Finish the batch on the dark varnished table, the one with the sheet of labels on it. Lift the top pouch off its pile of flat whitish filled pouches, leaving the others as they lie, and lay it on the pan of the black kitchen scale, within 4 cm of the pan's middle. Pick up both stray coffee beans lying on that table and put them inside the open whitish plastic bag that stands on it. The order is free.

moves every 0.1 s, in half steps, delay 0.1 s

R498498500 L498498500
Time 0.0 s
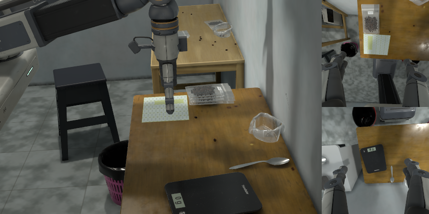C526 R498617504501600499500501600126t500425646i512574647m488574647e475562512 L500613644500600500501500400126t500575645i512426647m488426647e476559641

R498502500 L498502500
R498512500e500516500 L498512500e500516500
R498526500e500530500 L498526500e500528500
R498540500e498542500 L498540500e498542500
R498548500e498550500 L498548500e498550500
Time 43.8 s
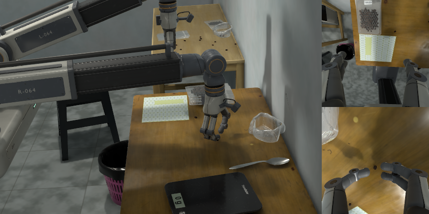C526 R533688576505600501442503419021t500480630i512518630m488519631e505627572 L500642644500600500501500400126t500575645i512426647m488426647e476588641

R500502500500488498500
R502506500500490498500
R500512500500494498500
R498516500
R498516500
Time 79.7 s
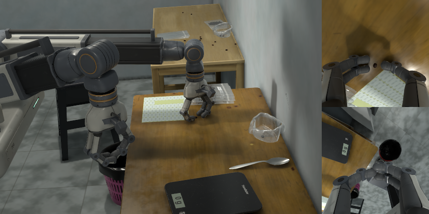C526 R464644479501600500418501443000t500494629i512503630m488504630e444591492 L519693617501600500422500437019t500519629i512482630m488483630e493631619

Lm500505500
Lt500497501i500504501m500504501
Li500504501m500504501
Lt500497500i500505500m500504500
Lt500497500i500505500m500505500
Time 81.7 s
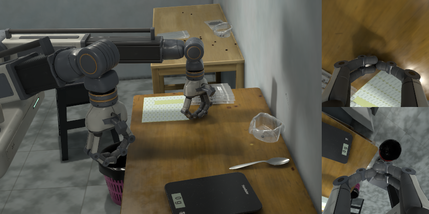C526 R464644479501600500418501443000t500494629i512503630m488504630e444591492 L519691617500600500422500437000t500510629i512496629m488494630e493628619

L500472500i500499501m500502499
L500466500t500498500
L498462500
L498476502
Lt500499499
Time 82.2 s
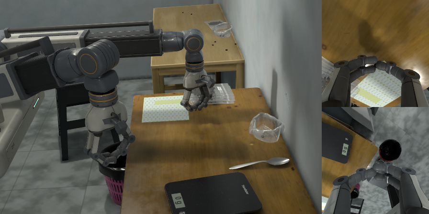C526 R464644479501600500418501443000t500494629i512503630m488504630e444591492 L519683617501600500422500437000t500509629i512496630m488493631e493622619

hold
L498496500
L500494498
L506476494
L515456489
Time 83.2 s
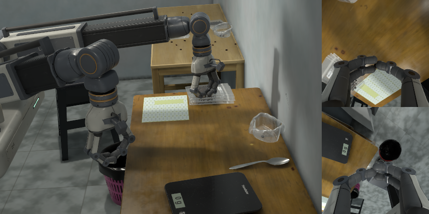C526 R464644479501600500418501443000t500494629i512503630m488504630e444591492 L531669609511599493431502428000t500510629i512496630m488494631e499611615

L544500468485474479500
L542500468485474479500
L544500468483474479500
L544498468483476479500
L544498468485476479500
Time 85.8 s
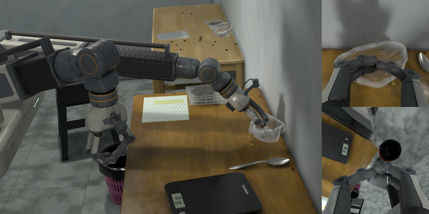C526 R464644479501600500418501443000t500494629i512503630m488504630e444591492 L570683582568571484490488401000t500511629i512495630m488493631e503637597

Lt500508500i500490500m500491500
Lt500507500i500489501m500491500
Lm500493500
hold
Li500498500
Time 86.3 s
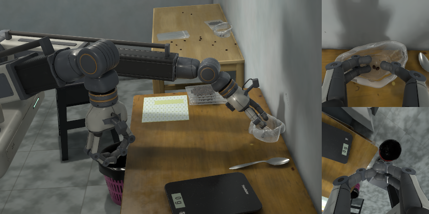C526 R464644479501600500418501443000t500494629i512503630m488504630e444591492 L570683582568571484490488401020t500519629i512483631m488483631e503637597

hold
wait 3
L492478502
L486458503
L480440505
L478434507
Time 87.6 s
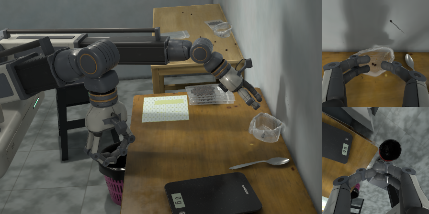C526 R464644479501600500418501443000t500494629i512503630m488504630e444591492 L565667584568571484490488401021t500520629i512482631m488482631e498623599

hold
Lt500502502i500497502m500498502
Lt500513512i500486511m500486511
Lt500531517i500466517m500466517
Lt500543513i500458513m500458513
Lt500539505i500464505m500464505
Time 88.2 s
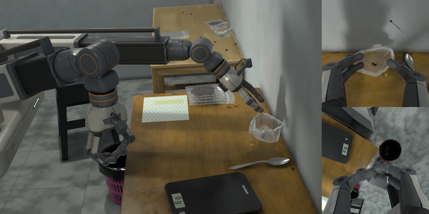C526 R464644479501600500418501443000t500494629i512503630m488504630e444591492 L565667584568571484490488401096t500557648i512444648m488444649e498623599

Lt500525499
Lt500512498i500488498m500487498
hold
Li500496499
L494494510500498502500t500492500i500508500m500508500
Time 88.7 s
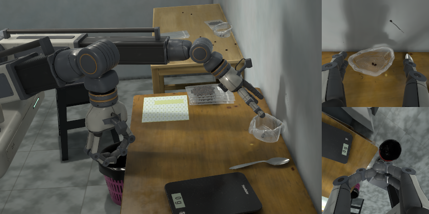C526 R464644479501600500418501443000t500494629i512503630m488504630e444591492 L565667584568571484490488401126t500575646i512427647m488426647e498623599

L485490527502498508500t500488500i500512500m500512500
L474484549503498514500t500489499i500511499m500510499
L465480568505498522500t500492499i500510499m500509499
L458478584505498526500t500493500i500511500m500510500
L454476588505496528500t500494500i500512500m500512500
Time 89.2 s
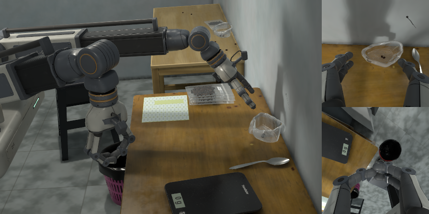C526 R464644479501600501418501443000t500494629i512503630m488504630e444591492 L557664598557582488494489401099t500559646i512445646m488443647e497615609

L453476590504496530500t500494500i500512500m500512500
L453476592504496530500t500493500i500512500m500511500
L453476592506496530500t500492500i500512500m500512500
L453476590506496530500t500492500i500512500m500512500
L455478590506498530500t500491500i500505500m500511500
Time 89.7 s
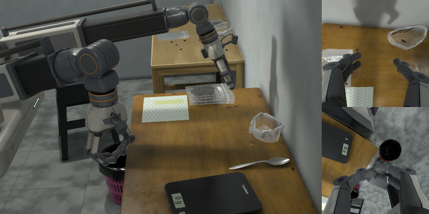C526 R464644479501600501418501443000t500494629i512503630m488504630e444591492 L544658623532595494500493400070t500549646i512463647m488461647e499604627

L455478592504498530500t500491500i500505500m500505500
L453480592504496530500t500491500i500504500m500504500
L453486590506496530500t500493500i500501500m500501500
L460506578507498526500t500498499i500504499m500505499
L471538559503498518500t500497500i500501500m500501500
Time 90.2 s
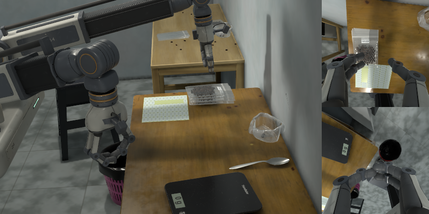C526 R464644479501600500418501443000t500494629i512503630m488504630e444591492 L531656647506600499504498400052t500537646i512468646m488468647e502599645

L482554537503498512500t500498500i500501500m500502500
L491548518t500496500i500502500m500502500
L498530502t500499500i500501500m500501500
L498512498500500500500t500496500i500502500m500502500
L498502498t500498500i500499500m500498500
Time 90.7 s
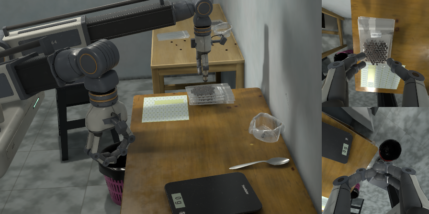C526 R464644479501600500418501443000t500494629i512503630m488504630e444591492 L529667652500600500505500400047t500534646i512470646m488471647e503608648

L498498500m500498500
hold
hold
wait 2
L498516498500496500500
L498536496500494500500
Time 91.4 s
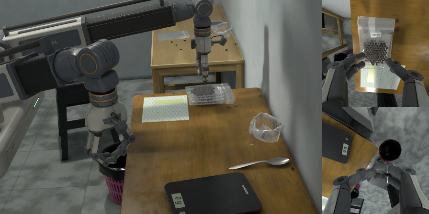C526 R464644479501600500418501443000t500494629i512503630m488504630e444591492 L528670652500600500507500400047t500533646i512469646m488469647e503609648

L498538496500494500500
L498528498
L496522500
L498520502
L498512502
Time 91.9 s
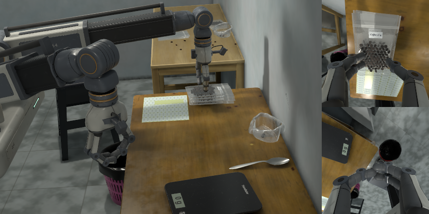C526 R464644479501600500418501443000t500494629i512503630m488504630e444591492 L528677651500600500509500400047t500533646i512469646m488469646e503617648

hold
hold
hold
hold
Li500499501
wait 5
Li500499500
Lm500499501
hold
hold
hold
L500500500t500495500i500504500m500504500
L500502500i500505500m500505500
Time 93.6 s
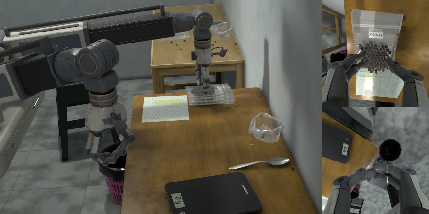C526 R464644479501600500418501443000t500494629i512503630m488504630e444591492 L528677651500600500509500400045t500532646i512469647m488469647e503617648

Lt500494500i500505500m500506500
Lt500494500i500505500m500506500
Lt500494500i500505500m500505500
Lt500494500i500505500m500506500
Lt500494500i500505500m500506500
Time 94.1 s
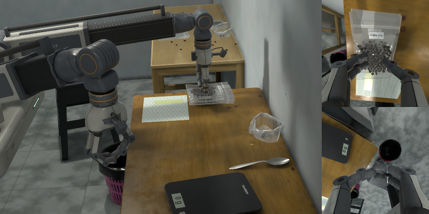C526 R464644479501600500418501443000t500494629i512503630m488504630e444591492 L528678651500600500509500400029t500523646i512477646m488478647e503617648

Lt500494500i500505500m500506500
Lt500494499i500505500m500506499
L498494500t500494499i500505500m500506499
L498484500t500494500i500505500m500506500
L498474500i500505500m500505500
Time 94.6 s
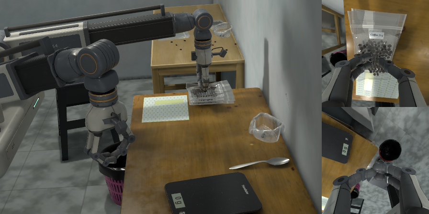C526 R464644479501600500418501443000t500494629i512503630m488504630e444591492 L528676651500600500509500400012t500514646i512484647m488486647e503616648

L498468500t500495500i500505500m500505500
L498462502t500494500i500505500m500506500
L498450502t500494500i500505500m500506500
L500442500t500494499i500505500m500506499
L498448500t500493499i500505500m500507499
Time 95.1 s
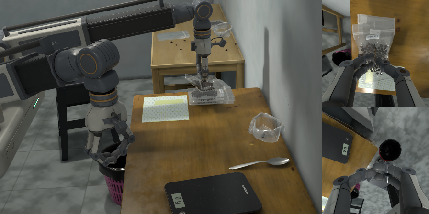C526 R464644479501600500418501443000t500494629i512503630m488504630e444591492 L528665651500600500509500400000t500508646i512490647m488492647e503607648

L498460500i500506500
L498478500t500494500i500506500m500506500
Lt500498499i500506499m500507499
Lt500495497i500504498m500506497
Lt500489495i500508496m500509495
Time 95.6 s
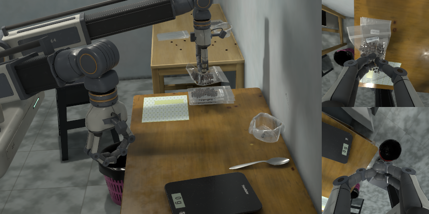C526 R464644479501600500418501443000t500494629i512503630m488504630e444591492 L528660651500600500509500400000t500507647i512495648m488494648e503602648

Lt500485493i500510495m500512494
Lt500485493i500511495
Lt500485493
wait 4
L497496478500502498500
L496494454500504498500
L496492428500508498500
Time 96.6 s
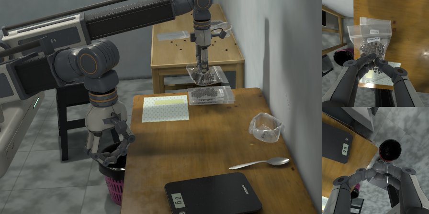C526 R464644479501600500418501443000t500494629i512503630m488504630e444591492 L528660648501600500508500400000t500505646i512494647m488494648e502602644

L495492408498510498500
L493492398498510498500
L493492394498512496500
L493492392498512496500
L493492392500512498500
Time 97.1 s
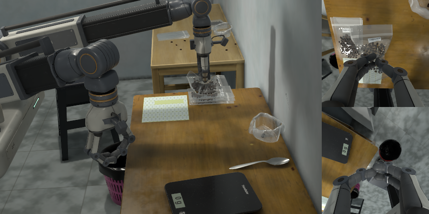C526 R464644479501600500418501443000t500494629i512503630m488504630e444591492 L527659621503600499498499400000t500505646i512494647m488494648e500601620

L493492394500512498500
L493490394498512496500
L493490394496512494500
L493492392496512494500
L493494392496510494500
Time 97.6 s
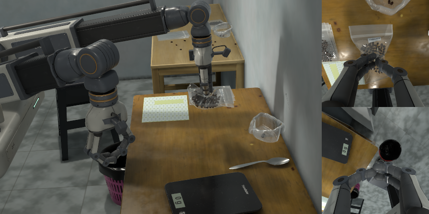C526 R464644479501600500418501443000t500494629i512503630m488504630e444591492 L526657588507600498485499401000t500505646i512494647m488494648e497600596

L493496394496510492500
L493496396495512490500
L491496393493512488500
L491498393491512488500
L491500395491512486500
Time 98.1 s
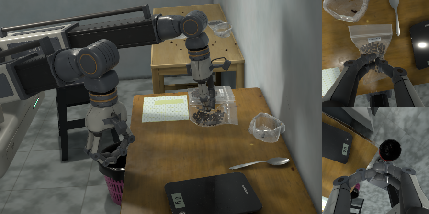C526 R464644479501600500418501443000t500494629i512503630m488504630e444591492 L525657561515599492476496403000t500505646i512494647m488494648e492600573

L491502395491510484500
L489502395489510483500
L491502395487512481500
L491502395487512481500
L489502395489510481500
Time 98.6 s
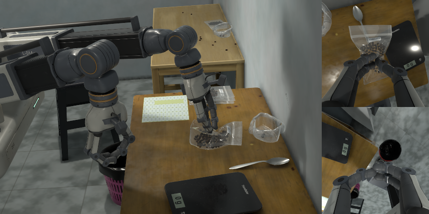C526 R464644479501600500418501443000t500494629i512503630m488504630e444591492 L523658529530593480463492407000t500505646i512494647m488494648e483604554

L491504395489510481500
L491516401489510481500
L492530416489510483500
L495550448493506490500
L497564480
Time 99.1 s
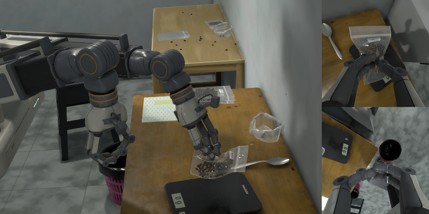C526 R464644479501600501418501443000t500494629i512503630m488504630e444591492 L522664505540586470455490411000t500505646i512494647m488494648e477614539

L498558496
L498544500
L498534502
L498526502
L500514502
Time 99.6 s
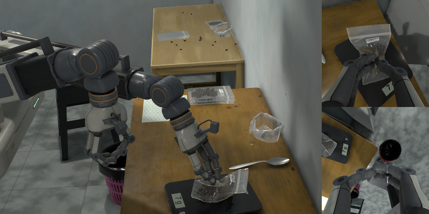C526 R464644479501600501418501443000t500494629i512503630m488504630e444591492 L522678504541586469455490412000t500505646i512494647m488494648e476625538

L500504502
hold
L498496502
hold
hold
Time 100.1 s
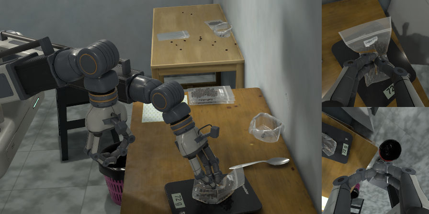C526 R464644479501600501418501443000t500494629i512503630m488504630e444591492 L522679504541586469455490412000t500505646i512494648m488494648e476626538

hold
hold
hold
hold
hold
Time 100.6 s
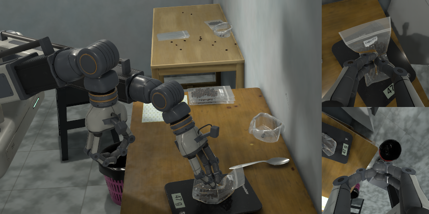C526 R464644479501600501418501443000t500494629i512503630m488504630e444591492 L522679504541586469455490412000t500505646i512494648m488494648e476626538

hold
hold
hold
hold
Lt500487494i500510496m500511495
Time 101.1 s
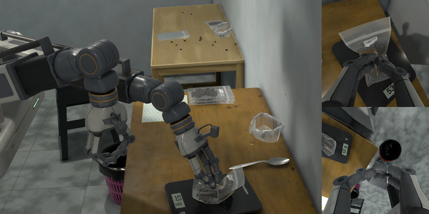C526 R464644479501600501418501443000t500494629i512503630m488504630e444591492 L522679504541586469455490412000t500505646i512494648m488494648e476626538

Lt500500498i500499498m500500498
Lt500518499i500483499m500483499
Lt500526500i500476499m500476499
Lt500526500i500477500m500477499
Lt500515500m500486500
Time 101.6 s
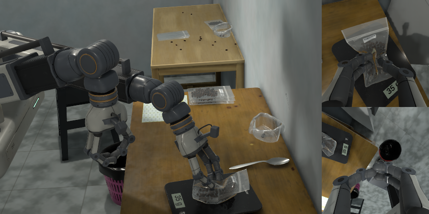C526 R464644479501600501418501443000t500494629i512503630m488504630e444591492 L522679504541586469455490412030t500524646i512477647m488477647e476626538

Lm500493500
Lm500497500
hold
hold
hold
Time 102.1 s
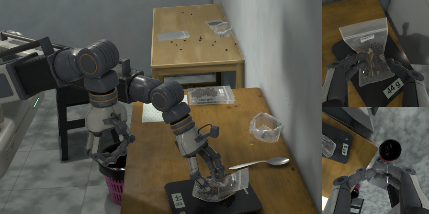C526 R464644479501600501418501443000t500494629i512503630m488504630e444591492 L522679504541586469455490412049t500534646i512468646m488468647e476626538

hold
hold
hold
L498494502
hold
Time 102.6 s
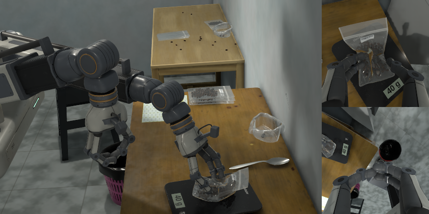C526 R464644479501600501418501443000t500494629i512503630m488504630e444591492 L522679504541586469455490412049t500534646i512468646m488468647e476626538

L498488502
L494472506
L490456509
L485446511
L481440513502502502500
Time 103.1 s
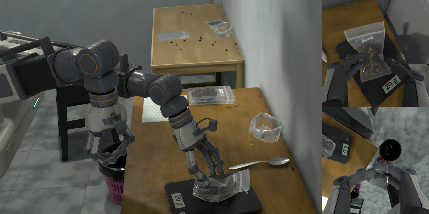C526 R464645479501600501418501443000t500494629i512503630m488504630e444591492 L520671505541586469455490412050t500534646i512468646m488468647e475619540

L475436519506502508500
L467430524509500512500
L458426530513500517500
L452424534515500519500
L454426534515500521500
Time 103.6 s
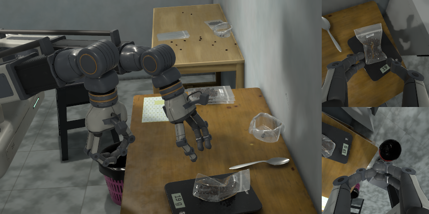C526 R464644479501600501418501443000t500494629i512503630m488504630e444591492 L512654511532592476455492411050t500534646i512468646m488467647e472600542

L460436530513500519500
L471452523511500515500
L481468515508500508500
L490484507504500504500
L496494504
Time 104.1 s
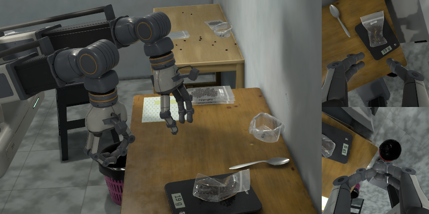C526 R464644479501600501418501443000t500494629i512503630m488504630e444591492 L503642517520597485456495410050t500534646i512468646m488467647e471588542

hold
hold
hold
hold
hold
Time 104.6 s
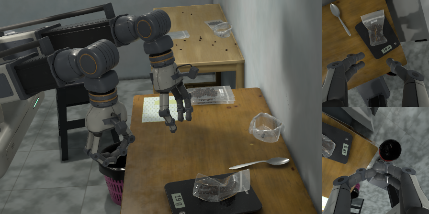C526 R464644479501600501418501443000t500494629i512503630m488504630e444591492 L503642517519597485456495410050t500534646i512468646m488467647e472588542

hold
hold
hold
hold
hold
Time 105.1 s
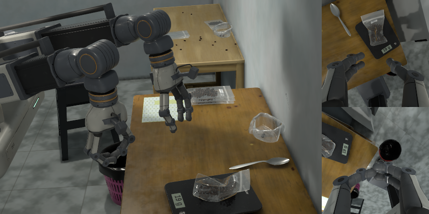C526 R464644479501600501418501443000t500494629i512503630m488504630e444591492 L503642517519597485456495410050t500534646i512468646m488467647e472588542

done
